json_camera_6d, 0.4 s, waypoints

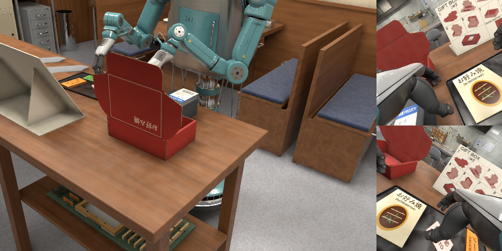R -334 -224 1457, 13 92 37, -54 38 -75, 66, tips 15 6 125, 21 87 126, 4 87 125. L -152 -167 1372, -27 79 54, 42 -41 81, 66, tips 15 -6 125, 21 -87 126, 4 -87 125. Base. Camera 630, 6 -87 -48
{"right": {"position": [-0.334, -0.224, 1.457], "rotation": [0.831, 0.102, -0.547, -0.541, 0.378, -0.751], "gripper": 0.066, "thumb": [0.015, 0.006, 0.125], "index": [0.021, 0.087, 0.126], "middle": [0.004, 0.087, 0.125]}, "left": {"position": [-0.152, -0.167, 1.372], "rotation": [-0.867, -0.447, 0.220, 0.418, -0.412, 0.809], "gripper": 0.066, "thumb": [0.015, -0.006, 0.125], "index": [0.021, -0.087, 0.126], "middle": [0.004, -0.087, 0.125]}, "base": [0.000, 0.000, 0.000]}

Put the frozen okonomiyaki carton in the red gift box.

{"right": {"position": [-0.319, -0.149, 1.485], "rotation": [0.835, 0.184, -0.518, -0.547, 0.372, -0.750], "gripper": 0.066, "thumb": [0.015, 0.006, 0.125], "index": [0.021, 0.087, 0.126], "middle": [0.004, 0.088, 0.125]}, "left": {"position": [-0.179, -0.108, 1.418], "rotation": [-0.884, -0.381, 0.272, 0.426, -0.415, 0.804], "gripper": 0.066, "thumb": [0.015, -0.006, 0.125], "index": [0.021, -0.087, 0.125], "middle": [0.004, -0.087, 0.125]}, "base": [0.000, 0.000, 0.000]}
